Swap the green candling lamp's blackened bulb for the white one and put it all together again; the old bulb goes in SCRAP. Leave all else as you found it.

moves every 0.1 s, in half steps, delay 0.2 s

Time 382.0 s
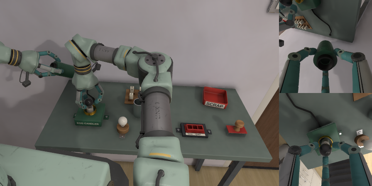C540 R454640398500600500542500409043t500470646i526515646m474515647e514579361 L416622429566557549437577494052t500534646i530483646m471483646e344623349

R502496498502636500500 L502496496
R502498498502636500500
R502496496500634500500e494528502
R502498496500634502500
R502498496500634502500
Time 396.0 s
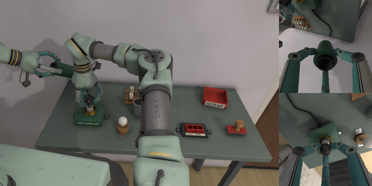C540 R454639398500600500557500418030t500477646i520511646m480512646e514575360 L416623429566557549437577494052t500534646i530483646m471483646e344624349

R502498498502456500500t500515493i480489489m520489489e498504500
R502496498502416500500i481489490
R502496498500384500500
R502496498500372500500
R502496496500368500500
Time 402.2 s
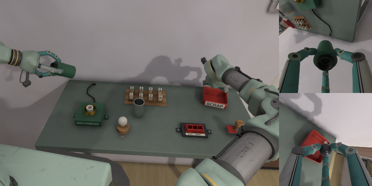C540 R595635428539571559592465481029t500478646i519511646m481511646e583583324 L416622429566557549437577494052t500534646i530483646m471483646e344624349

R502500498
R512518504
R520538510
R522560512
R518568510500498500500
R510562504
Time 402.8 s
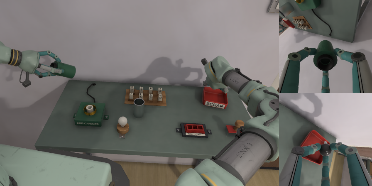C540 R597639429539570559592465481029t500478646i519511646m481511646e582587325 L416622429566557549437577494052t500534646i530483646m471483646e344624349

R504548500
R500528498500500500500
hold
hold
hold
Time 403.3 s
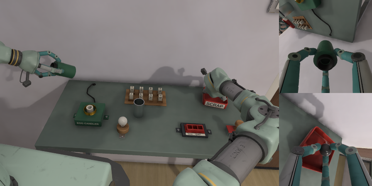C540 R599650431539571559592465481029t500478646i519511646m481511646e580593327 L416622429566557549437577494052t500534646i530483646m471483646e344624349

hold
hold
R498496498
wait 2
R498496496t500508497i490494496m511495496
Rt500501500i499500500m501500500
Rt500498500i501501500m499501500
Rt500497500i502501500m498501500
Rt500496499i503501499m497501499
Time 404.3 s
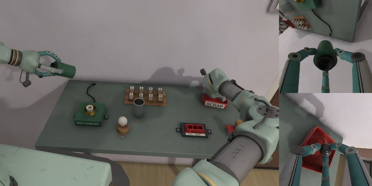C540 R599651431539571559592465482031t500477646i520512647m479512647e580593327 L416622429566557549437577494052t500534646i530483646m471483646e344624349

Rt500494500i506503500m494503500
hold
Rt500496501m496502500 Li470520484m530516485
hold
Ri501501500
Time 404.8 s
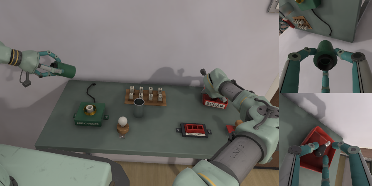C540 R599650431539571559592465481045t500469646i526515646m473516647e581593327 L416622429566557549437577494052t500534646i530483646m471483646e344624349

Ri501501500
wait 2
R496466494
R492434490
R482400482496496498500
R464394474490490496500t500497500i503502500m497502500
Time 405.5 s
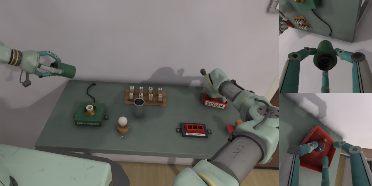C540 R599647430539571559592465481047t500468647i527516647m472516646e581590326 L416622429566557549437577494052t500534646i530483646m471483646e344624349

R436408464480480490500
R410434456470470488500i502501500 Lt501475490i470518485m529517485
R390464450462462484500t500499500
R382482448460458484500
R380494446460454486500 Lt501475490i469519484
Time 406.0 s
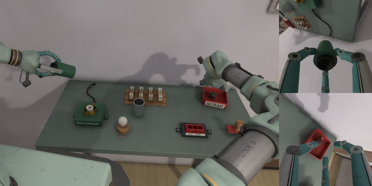C540 R587630424536575555591458498054t500466647i530518647m470518647e582577323 L416622429566557549437577494052t500534646i530483646m471483646e344624349

R380498446460452488500
R380498446460450490500
R380498448462450490500
R380498448464450492500
R380500446464450492500
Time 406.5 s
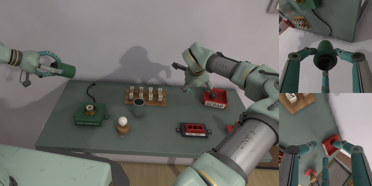C540 R561630412528586542579455541054t500465647i530517647m469518647e577567326 L416622429566557549437577494052t500534646i530483646m471483646e344624350

R380498446466448494500
R380498448466446496500
R380498448468446500500
R380498448468444502500
R380500446470444502500
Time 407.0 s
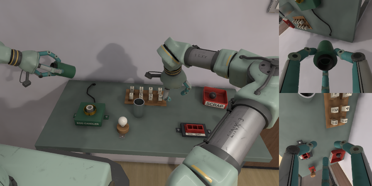C540 R533630400518595526550468580054t500465647i530517647m469518647e569561333 L416622429566557549437577494052t500534646i530483646m471483646e344624350

R382500448472444504500
R382504448474444506500
R384510448474444508500
R390518450476448508500
R400524454480452508500
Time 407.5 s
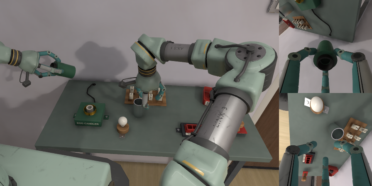C540 R507631389507599511513488598054t500465647i530517647m469518647e558558341 L416622429566557549437577494052t500534646i530483646m471483646e344624350

R418524462484460508500
R438520470488468508500
R464516482
R484512490498492504500
R496510496
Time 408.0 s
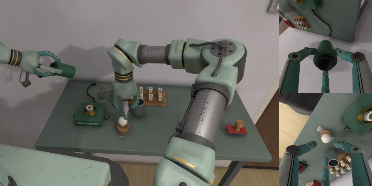C540 R489636381501600500484500599054t500465647i530517647m469518647e549562347 L416623429566557549437577494052t500534646i530483646m471483646e344624350

R502506498
R502502498500500500500
hold
R502498498
hold
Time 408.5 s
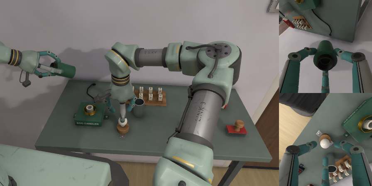C540 R488638381500600500483500599054t500465647i530517647m469518647e549563348 L416622429566557549437577494052t500534646i530483646m471483646e344624350

hold
hold
hold
R504498498
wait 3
Lt501475490i469518485m529518485
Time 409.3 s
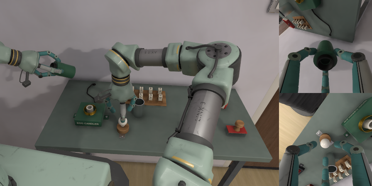C540 R489638381500600500483500599054t500465647i530517647m469518647e549563348 L416622429566557549437577494052t500534646i530483646m471483646e344624350

hold
R502502496
R504522498
R506546498t500504500i496498500m503498500
R504558498t500505500m504497500
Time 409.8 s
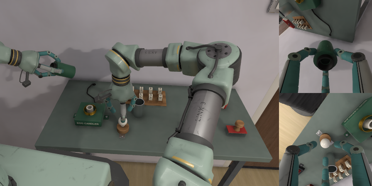C540 R489639381500600500483500599054t500465647i530517647m469518647e549563348 L416622429566557549437577494052t500534646i530483646m471484646e344624350

R502554498t500501500i499499500m501499500
R500534498t500505498i494496498m506497498
Rt500501500i499499500m502499500
R502502496t500505499i495497499m506497499
Rt500501501i499499501m501500501
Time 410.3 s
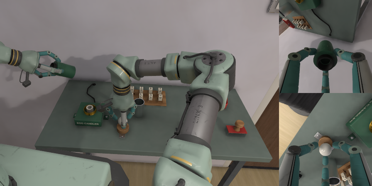C540 R489649381500600500483500599042t500471646i525514646m475514646e549570350 L416622429566557549437577494052t500534646i530483646m471484646e344624350

Rt500509501i492496501m507496501
Rt500502499i497498499m503498499
Rt500509497i488493495m512493495
Rt500514493i482490490m518489490
Rt500516493i481490490m519489490
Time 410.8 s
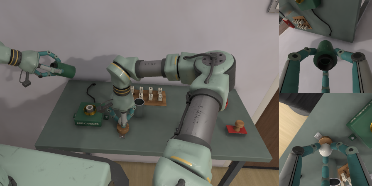C540 R489649381500600500483500599031t500476646i520511646m479512646e549570350 L416622429566557549437577494052t500534646i530483646m471484646e344624350

Rt500515494
Lt501475490i470519484m529517485
Ri482489491m519490491
hold
hold
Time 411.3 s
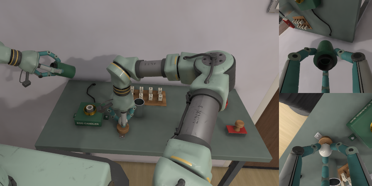C540 R489649381500600500483500599029t500478646i519511646m480511646e549570350 L416622429566557549437577494052t500534646i530483646m471484646e344624350

R502476498
R500452498
R498422500
R490406502
R466408514
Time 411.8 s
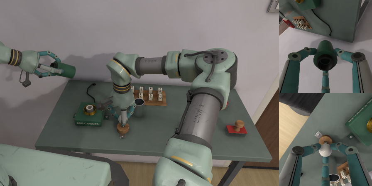C540 R489641381500600500484500599029t500478646i519511646m480512646e549566348 L416622429566557549437577494052t500534646i530483646m471484646e344624350

R438422528
R410452540500498500500
R394476548
R388492550500496500500
R390498550
